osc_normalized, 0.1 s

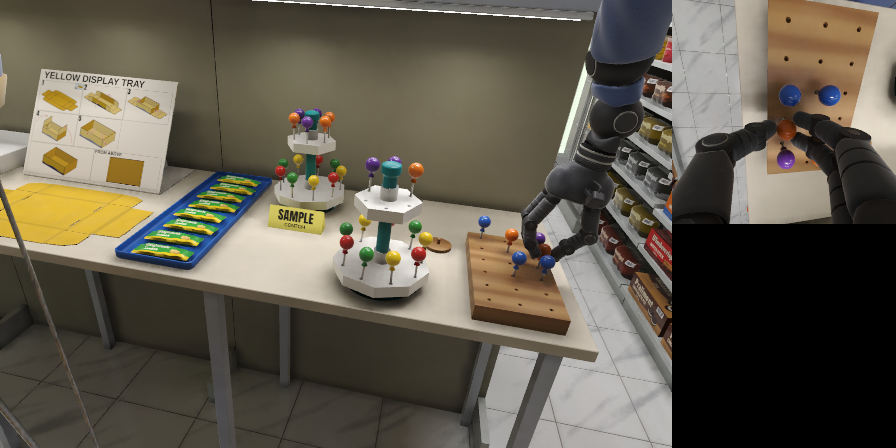R 258 -995 48, 7 14 -99, 40 90 15, 19, tips 0 -21 177, 15 21 179, -15 20 178. Base. Camera -384 -432 464, 87 -19 -46, -19 -98 5

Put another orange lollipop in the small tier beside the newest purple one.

[0.000, 0.000, 0.000, 0.000, 0.000, 0.000, 0.99, 0.000, 0.020, -0.008, 0.000, -0.020, -0.006, 0.000, -0.020, -0.007, 0.000, 0.000, 0.000]
